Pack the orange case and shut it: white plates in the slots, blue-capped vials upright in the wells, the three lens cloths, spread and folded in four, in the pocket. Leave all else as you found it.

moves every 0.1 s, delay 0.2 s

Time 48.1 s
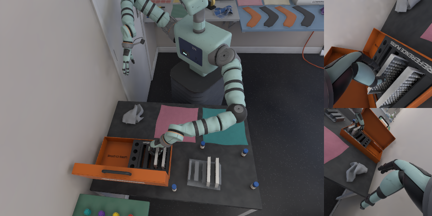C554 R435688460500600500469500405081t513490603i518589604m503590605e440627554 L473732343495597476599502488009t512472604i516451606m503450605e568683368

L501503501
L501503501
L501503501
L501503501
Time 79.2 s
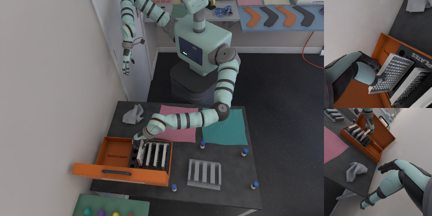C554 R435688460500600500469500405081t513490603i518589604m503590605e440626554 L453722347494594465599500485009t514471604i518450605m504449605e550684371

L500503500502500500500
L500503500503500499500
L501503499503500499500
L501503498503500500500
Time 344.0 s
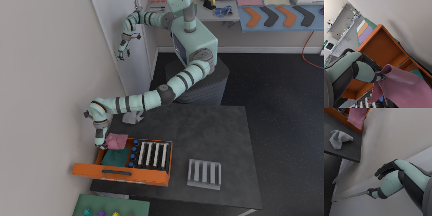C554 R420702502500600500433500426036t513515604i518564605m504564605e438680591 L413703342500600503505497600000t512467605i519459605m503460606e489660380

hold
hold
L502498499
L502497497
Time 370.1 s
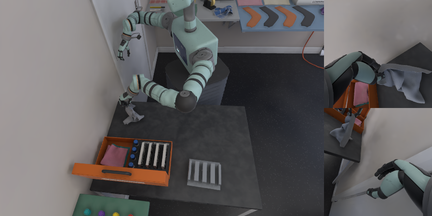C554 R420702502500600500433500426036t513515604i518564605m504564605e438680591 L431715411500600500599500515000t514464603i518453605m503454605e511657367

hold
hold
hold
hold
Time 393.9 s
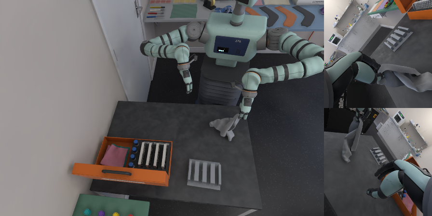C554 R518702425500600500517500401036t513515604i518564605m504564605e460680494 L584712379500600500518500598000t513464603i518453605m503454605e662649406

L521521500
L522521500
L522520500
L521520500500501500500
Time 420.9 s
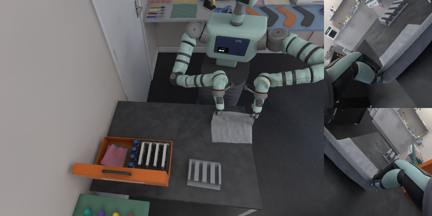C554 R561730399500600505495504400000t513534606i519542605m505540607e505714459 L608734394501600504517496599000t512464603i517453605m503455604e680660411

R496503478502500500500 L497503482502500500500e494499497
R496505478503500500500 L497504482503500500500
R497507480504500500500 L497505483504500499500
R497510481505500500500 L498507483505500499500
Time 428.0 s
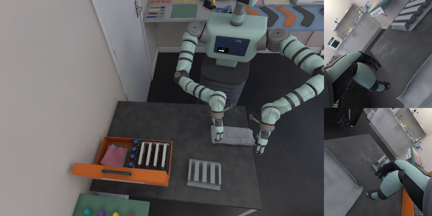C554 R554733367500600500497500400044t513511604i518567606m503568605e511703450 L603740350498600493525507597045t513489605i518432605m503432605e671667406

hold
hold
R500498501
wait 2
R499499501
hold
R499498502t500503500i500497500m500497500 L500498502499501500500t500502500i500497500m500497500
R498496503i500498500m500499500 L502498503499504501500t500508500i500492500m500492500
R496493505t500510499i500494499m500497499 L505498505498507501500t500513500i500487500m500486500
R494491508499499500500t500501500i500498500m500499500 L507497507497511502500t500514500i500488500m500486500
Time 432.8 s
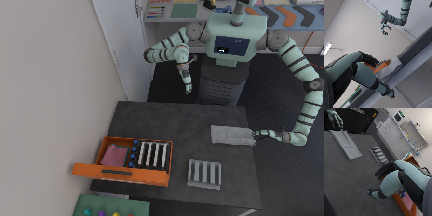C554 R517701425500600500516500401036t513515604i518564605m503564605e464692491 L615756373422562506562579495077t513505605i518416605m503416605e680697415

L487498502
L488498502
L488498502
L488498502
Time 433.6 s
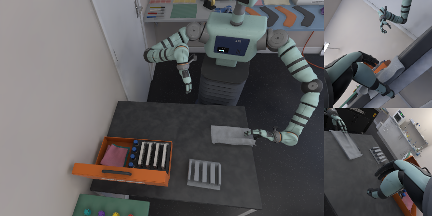C554 R517701425500600500516500401036t513515604i518564605m503564605e464692491 L604756374422562506562579495077t513505605i518416605m503416605e676697414

L495499502
hold
hold
hold
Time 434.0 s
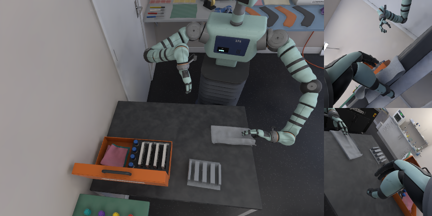C554 R517701425500600500516500401036t513515604i518564605m503564605e464692491 L601756374422562506562579495077t513505605i518416605m503416605e676698414

L501497501
L501496501
L502495501
L502494501
L502493501
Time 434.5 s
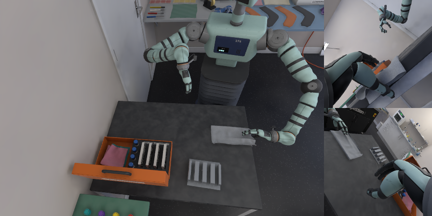C554 R517701425500600500516500401036t513515604i518564605m503564605e464692491 L602755374422562506562579495077t513505605i518416605m503416605e676697414

L503494501
L503494500
L503494500
L503493501
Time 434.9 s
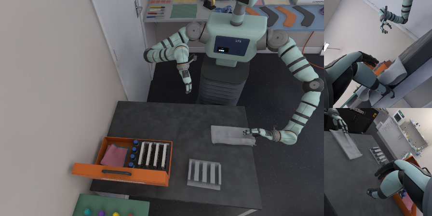C554 R517701425500600500516500401036t513515604i518564605m503564605e464692491 L603753374422562506562579495077t513505605i518416605m503416605e678695414

L503493501
L502494501
L502494501
L501493501
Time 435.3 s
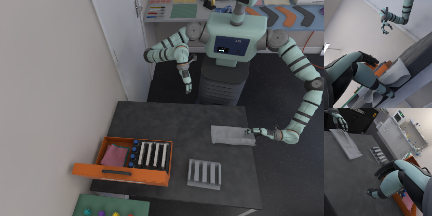C554 R517701425500600500516500401036t513515604i518564605m503564605e464692491 L604751374422562506562579495077t513505605i518416605m503416605e679694414

L500493501
L499493501
L499493501
L498495502
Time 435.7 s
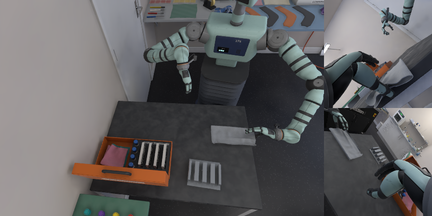C554 R517701425500600500516500401036t513515604i518564605m503564605e464692491 L604748374422562506562579495077t513505605i518416605m503416605e680692414

L497496502
L497497501
L498498501
hold
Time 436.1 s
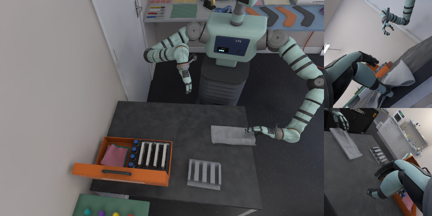C554 R517701425500600500516500401036t513515604i518564605m503564605e464692491 L603747374422562506562579495077t513505605i518416605m503416605e681691414

hold
hold
Lt500496500i500505500m500505500
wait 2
Lt500497500i500504500m500505500
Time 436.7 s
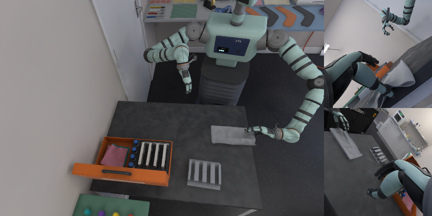C554 R517701425500600500516500401036t513515604i518564605m503564605e464692491 L603747374422562506562579495073t513503605i518419606m503418605e680691414

Lt500497500i500504500m500505500
Lt500497500i500504500m500505500
Lt500497500i500504500m500505500
Lt500497500i500504500m500505500
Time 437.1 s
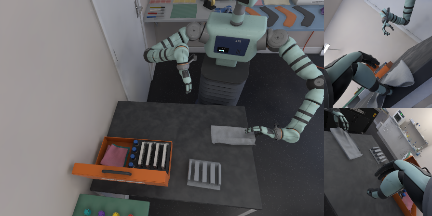C554 R517701425500600500516500401036t513515604i518564605m503564605e464692491 L603747374422562506562579495063t513500605i518424606m503424605e680691414

Lt500497500i500504500m500505500
Lt500497500i500504500m500505500
Lt500497500i500504500m500505500
Lt500497500i500505500m500505500
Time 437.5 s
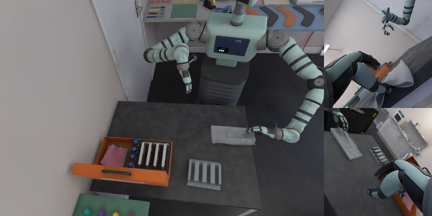C554 R517701425500600500516500401036t513515604i518564605m503564605e464692491 L603747374422562506562579495055t513496605i518429606m503430605e680691414

Lt500497500i500505500m500505500
Lt500497500i500505500m500505500
Lt500497500i500505500m500505500
Lt500496500i500506500m500505500
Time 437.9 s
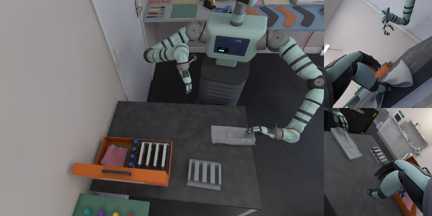C554 R517701425500600500516500401036t513515604i518564605m503564605e464692491 L603747374422562506562579495046t513493605i518434606m503436605e680691414

Li500506500m500505500
Lt500496500i500506500m500505500
Lt500495500i500506500m500505500
Lt500495500i500506500m500506500
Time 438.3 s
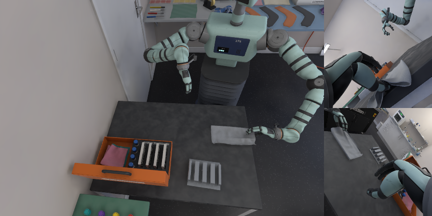C554 R517701425500600500516500401036t513515604i518564605m503564605e464692491 L603747374422562506562579495036t513489605i518441606m503442605e680691414

Lt500494500i500506500m500506500
Lt500494500i500506500m500506500
Lt500493500i500506500m500506500
Lt500493500i500507500m500506500
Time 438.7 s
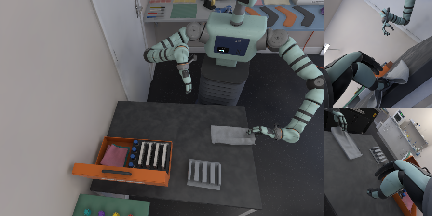C554 R517701425500600500516500401036t513515604i518564605m503564605e464692491 L603747374422562506562579495025t513485605i518447606m503448606e680691414

Lt500493500i500507500m500506500
Lt500493499i500507499m500506499
Lt500493499i500507498m500506499
Lt500494499i500506498m500506499
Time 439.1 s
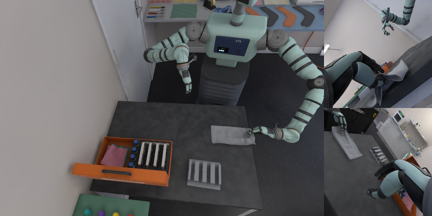C554 R517701425500600500516500401036t513515604i518564605m503564605e464692491 L603747374422562506562579495008t513476605i518455606m503456606e680691414

Lt500495500m500504500
L501499501t500495500
L501500501t500497500i499501500m500501500
L501500501t500490497i499506498m501504498
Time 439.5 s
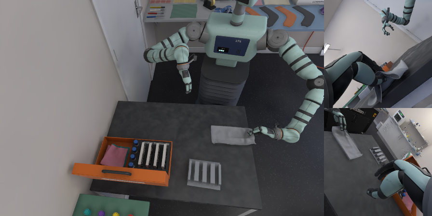C554 R517701425500600500516500401036t513515604i518564605m503564605e464692491 L603747374422562506562579495000t513472605i518459605m503460606e680691414

Lt501482493i498511495m501507496
L501499501t502476490i498515493m501509495
L501500501
L501500501t502477491m501507496
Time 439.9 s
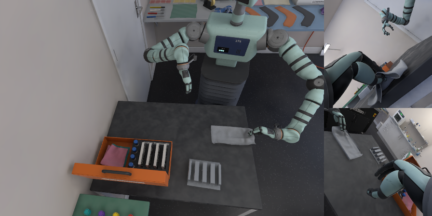C554 R517701425500600500516500401036t513515604i518564605m503564605e464692491 L604748374421562506561579495000t513471605i518459605m503462605e680692414

L501500501
hold
L501499501
L501499501
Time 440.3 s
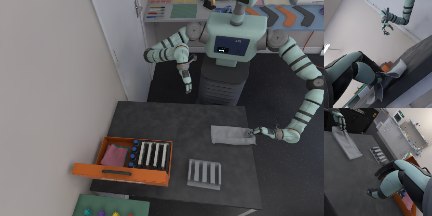C554 R517701425500600500516500401036t513515604i518564605m503564605e464692491 L604749374422562506562579495000t514471605i517459605m503464605e680692414

L501499501
L501500501
hold
L501499501
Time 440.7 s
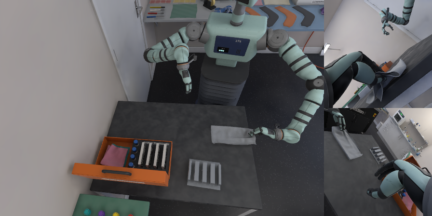C554 R517701425500600500516500401036t513515604i518564605m503564605e464692491 L604749374422562506562579495000t514471605i517459605m503464604e680693414

L501499501
L501500501
hold
L501499501
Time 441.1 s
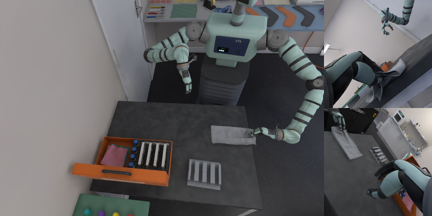C554 R517701425500600500516500401036t513515604i518564605m503564605e464692491 L605749374422562506561579495000t514471605i517459605m503464604e680693414

L501499501
L501500501
L501500501
hold
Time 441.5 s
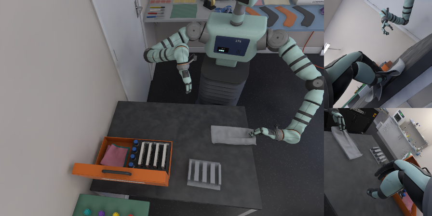C554 R517701425500600500516500401036t513515604i518564605m503564605e464692491 L605750374421562506561579495000t514471605i517459605m503464604e680693414

L501499502
L501500502
L501500501
hold
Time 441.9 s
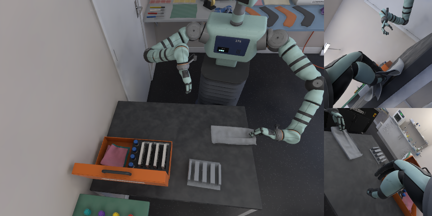C554 R517701425500600500516500401036t513515604i518564605m503564605e464692491 L606751374422562506562579495000t514471605i517459605m503464604e680694414

L501499501
hold
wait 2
L498495501500499498500
L497492502500497495500
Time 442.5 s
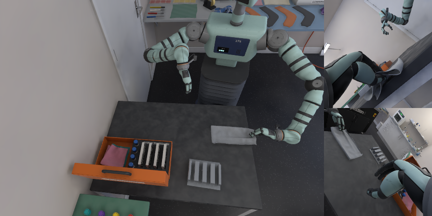C554 R517701425500600500516500401036t513515604i518564605m503564605e464692491 L606751374422562506562579495000t514471605i517459605m503464604e680694414

L495488502500495492500e510479499
L494485502501493490500e511474499
L494484502501492490500
L494484503501492489500
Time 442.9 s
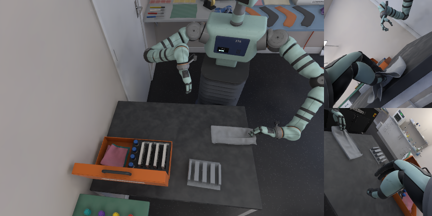C554 R517701425500600500516500401036t513515604i518564605m503564605e464692491 L604747374429570501570571501000t514471605i517460605m503464604e684685414

L493484503501492489500
L493484502500493489500
L493484502500493489500
L492484502501492490500
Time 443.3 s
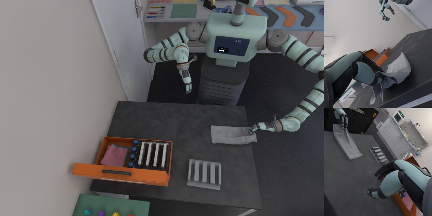C554 R517701425500600500516500401036t513515604i518564605m503564605e464692491 L601741374442581493580559510000t513471605i517460605m503464604e689675415

L493485502502491491500
L494486501503490492500
L493486502503489493500
L493486502503489493500
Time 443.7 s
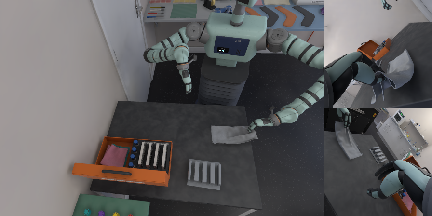C554 R517701425500600500516500401036t513515604i518564605m503564605e464692491 L599736374455589489585546524000t513471605i517460605m503464604e690667416

L494486502503489493500
L493486501503489493500
L493486501503489493500
L492485502503489493500
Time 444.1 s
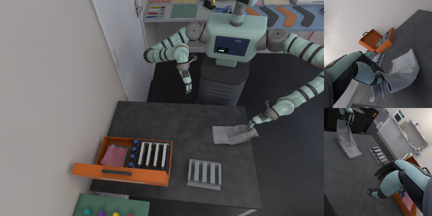C554 R517701425500600500516500401036t513515604i518564605m503564605e464692491 L596731375465593487585537538000t513471605i517460605m503464604e689664416

L492484502503489494500
L493484501503489494500
L493484501503489493500
L492484501504489493500
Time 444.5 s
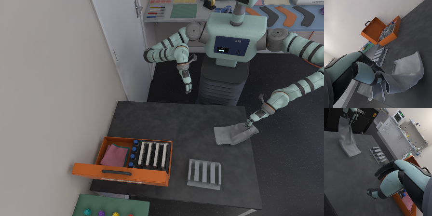C554 R517701425500600500516500401036t513515604i518564605m503564605e464692491 L593724375478597487579525556000t513471605i517460605m503464604e685658414

L492483502504489494500
L492481502503488496500
L492481501503488497500
L492480501504488497500
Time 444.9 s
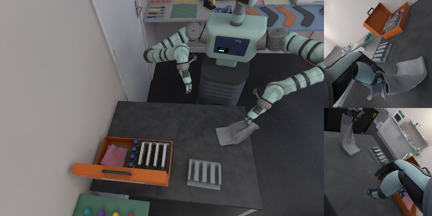C554 R517701425500600500516500401036t513515604i518564605m503564605e464692491 L590717375489599489570516570000t513471605i517460605m503464604e679651412

L492479501504487497500
L491478501503487497500
L491478501503487497500
L493479502504488497500
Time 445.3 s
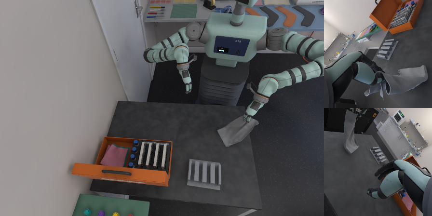C554 R517701425500600500516500401036t513515604i518564605m503564605e464692491 L586709375495600494555508583000t513471605i517460605m503464604e672645410

L495480501504488498500
L496479501503487498500
L498475501502487498500
L500471501501487499500
